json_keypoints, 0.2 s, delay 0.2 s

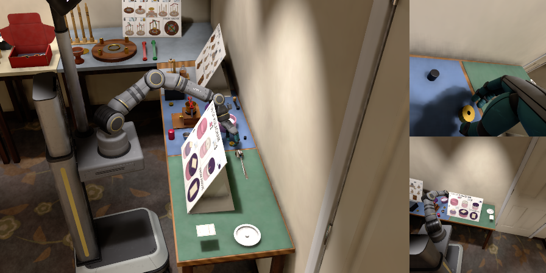R 611 -36 23, 0 0 -100, 36 -93 0, 36, tips 12 15 105, 20 64 106, 5 63 106. Base. Camera 28 -1488 1275, 23 75 -62, 96 -29 0
{"arm": {"points": [611.3, -36.5, 143.4, 601.1, -10.4, 23.4, 621.0, -62.4, 23.4], "thumb": [12.4, 15.4, 104.6], "index": [20.1, 63.9, 105.6], "middle": [4.9, 63.4, 105.7]}, "base": [0.0, 0.0, 0.000]}

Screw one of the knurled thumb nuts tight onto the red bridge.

{"arm": {"points": [611.2, -36.6, 132.6, 601.7, -12.1, 12.6, 620.5, -61.2, 12.7], "thumb": [12.5, 18.2, 104.6], "index": [20.1, 60.9, 105.6], "middle": [4.9, 60.4, 105.7]}, "base": [0.0, 0.2, 0.000]}
